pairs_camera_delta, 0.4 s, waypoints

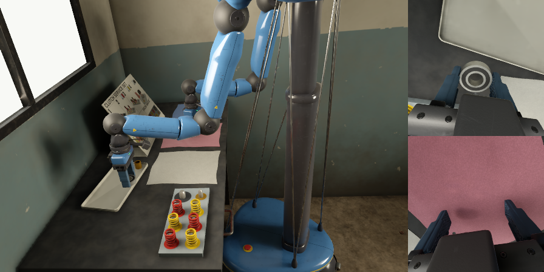R -46 -30 1568, 10 87 48, 44 -46 77, 94. L -274 156 1157, 9 87 48, 8 -48 87, 51. Base. Camera 1545, -9 -87 -48

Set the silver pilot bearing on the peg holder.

R: position x=+0 y=+0 z=+0 | L: position x=+157 y=+6 z=-37 rotation rx=-0.1 ry=+0.1 rz=-0.2 grip=-6 | base forward=+0 left=+0 turn_left=+0.0
